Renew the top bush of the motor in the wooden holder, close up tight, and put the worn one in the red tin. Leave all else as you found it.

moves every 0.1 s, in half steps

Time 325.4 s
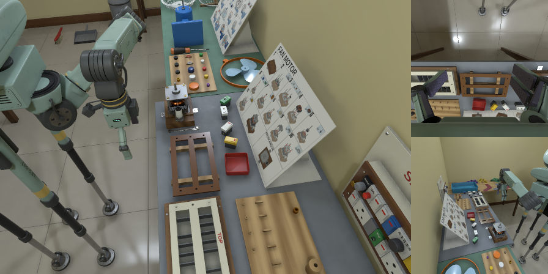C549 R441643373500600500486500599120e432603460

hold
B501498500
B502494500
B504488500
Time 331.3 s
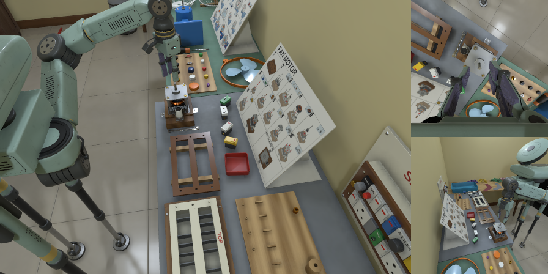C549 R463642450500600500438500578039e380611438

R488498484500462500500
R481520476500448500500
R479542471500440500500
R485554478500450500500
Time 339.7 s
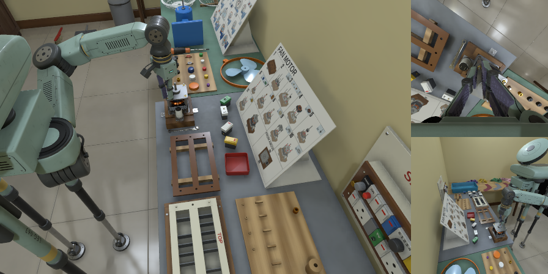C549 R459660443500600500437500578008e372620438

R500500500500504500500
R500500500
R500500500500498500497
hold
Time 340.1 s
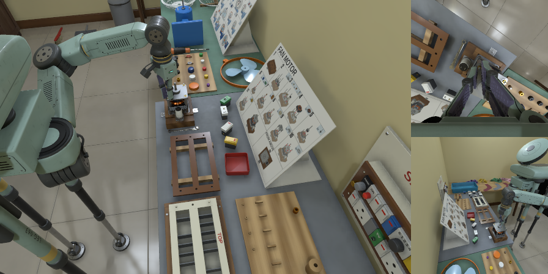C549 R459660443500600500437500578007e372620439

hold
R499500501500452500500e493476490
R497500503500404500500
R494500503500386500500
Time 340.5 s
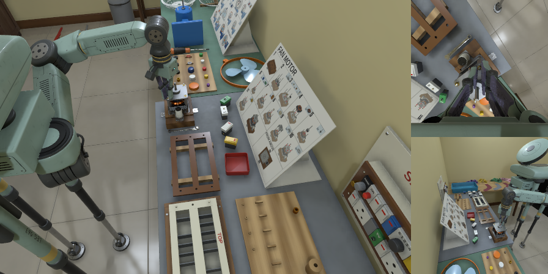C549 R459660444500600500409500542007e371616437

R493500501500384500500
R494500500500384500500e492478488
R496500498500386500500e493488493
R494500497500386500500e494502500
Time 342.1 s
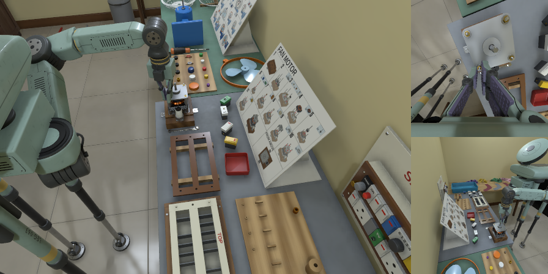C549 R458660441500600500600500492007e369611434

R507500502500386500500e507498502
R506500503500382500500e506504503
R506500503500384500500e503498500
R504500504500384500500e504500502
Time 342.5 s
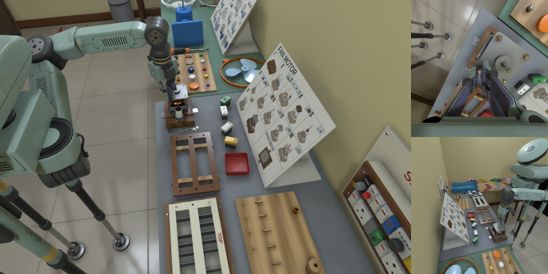C549 R459660441500600500570500571007e370611434

R503500506500394500507e503496500
R501500504500434500500
R501500501500476500500
hold
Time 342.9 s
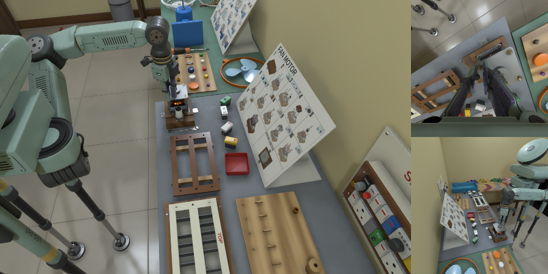C549 R460660442500600500536500593014e370610434

R500500500500508500500
R497500497501548499500
R496500496501592499500
R496500496500612500500e503548519
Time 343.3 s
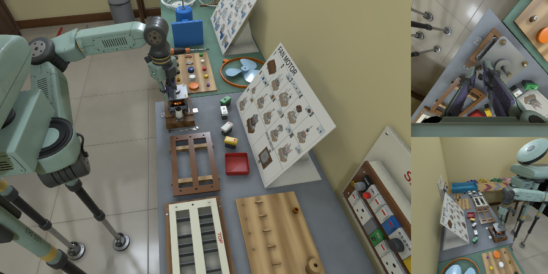C549 R459660441501600500574500568014e370613436

R496500496501614501500e505538514
R494502497501618501500e498514504
R494500500500614500500e497502500
R493500501499614501500e494496497
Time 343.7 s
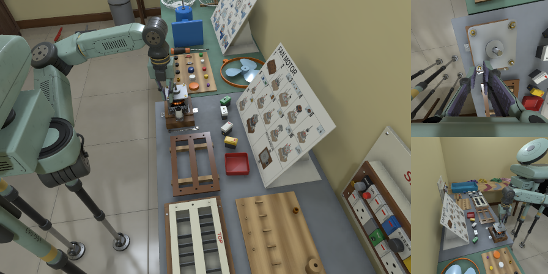C549 R458660441500600500599500488014e370618437

R494500503500616500500e495490494
R494500503500618500500e494498497
R496500504500616500500e496500498
R497500506500618500500e497504500
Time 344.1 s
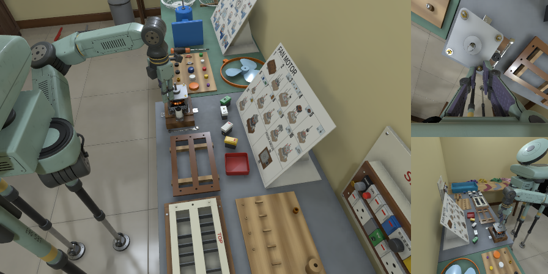C549 R457660442500600500553500415014e369618437

R497500506500614500500e497500500
R500500506500614500500e499504501
R500500506500614500500e500500500
R501500507500616500500e501502501
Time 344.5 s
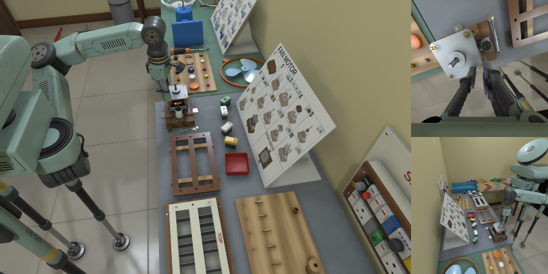C549 R457660443500600500480500402014e369618437

R503498506500616500500e503496500
R504500504500614500500e504500502
R506500503500616500500e506496500
R506500503500614500500e504500502
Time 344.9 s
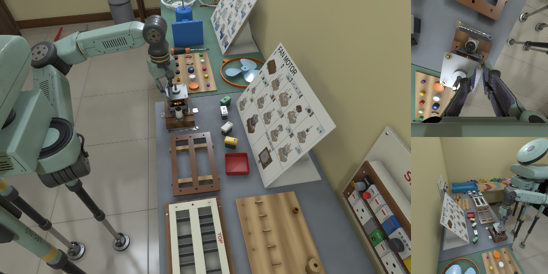C549 R458660444500600500407500462014e369618437

R506500500500614500500e504500502
R506500500500614500500e504500502
R507500499500616500500e506504503
R506500497500616500500e504500502
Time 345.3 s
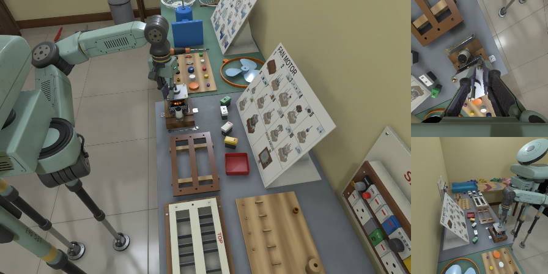C549 R459660444500600500411500545014e371618438

R504500496500608500492
R503500497500570500500
R501502499500524500500
R500500500
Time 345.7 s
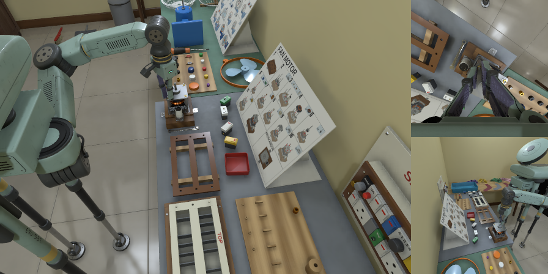C549 R459660443500600500438500578008e372620439

hold
R500500500500498500497
hold
hold
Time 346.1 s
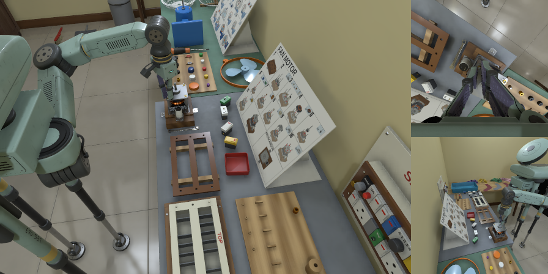C549 R459660443500600500437500578007e372620439

R499500501500452500500e492478491
R496500504500404500500
R494500503500386500500
R494500503500382500500
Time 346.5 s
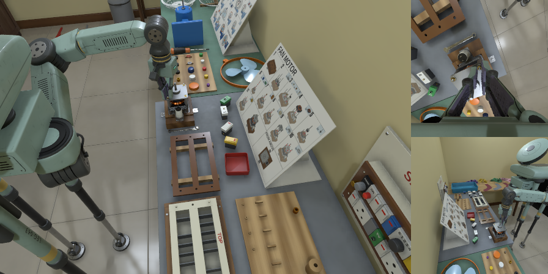C549 R458660444500600500402500520007e370614436

R494500500500386500500e491476487
R494500500500386500500e492486491
R494500497500386500500e496502498
R494500497500384500500e496496496
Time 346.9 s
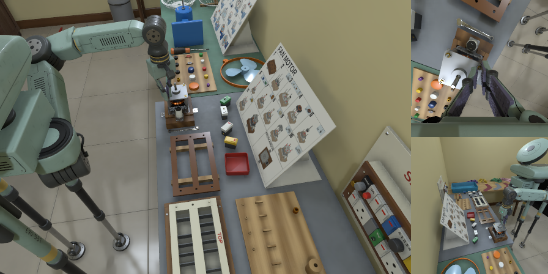C549 R457660443500600500421500439007e368611434

R496500496500384500500e496500498
R497500494500384500500e497500500
R499500496500386500500e499502501
R500500494500382500500e503506503
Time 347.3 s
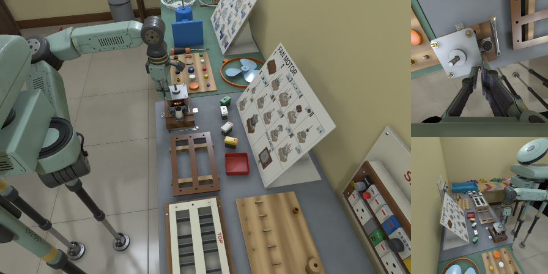C549 R456660442500600500497500400007e367611434

R500500494500384500500e501498499
R503500494500386500500e503504503
R504500496500386500500e504500502
R504500496500386500500e504502502
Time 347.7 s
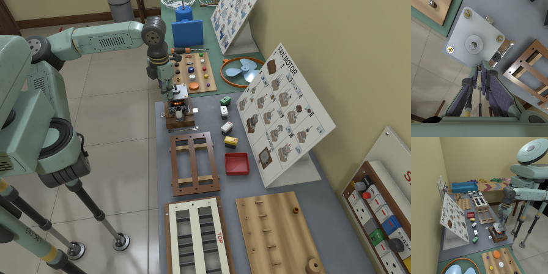C549 R457660441500600500574500433007e368611434

R506500497500384500500e501494499
R507500499500384500500e504498502
R506500500500382500500e506502503
R507500502501384499500e504500502
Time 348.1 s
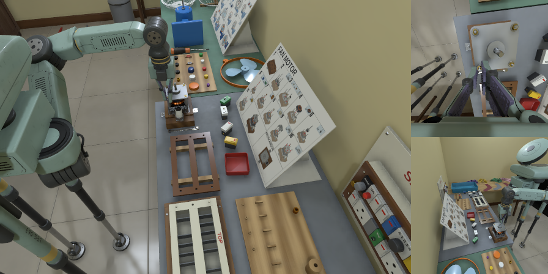C549 R458660441500600500599500514007e369611434

R506500503501386499500e503504503
R506500503500386500500e504498502
R504500504500386500500e504500502
R504500504500392500507e503498500
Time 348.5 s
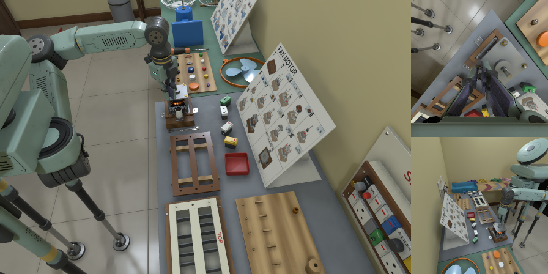C549 R459660441500600500554500584007e370611435

R501500504500430500500
hold
hold
R500500500500508500500
